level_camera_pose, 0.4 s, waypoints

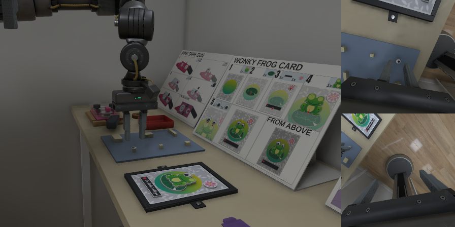R -288 -22 466, 0 100 0, -16 0 -99, 110. L -87 250 743, 0 100 0, -91 0 -41, 30. Base. Camera 306, 1 24 97, 100 -4 0
R428494366500600500484500401110 L478562436500600500409500459030 B500500500

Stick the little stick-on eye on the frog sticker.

L478569436500600500409500459030
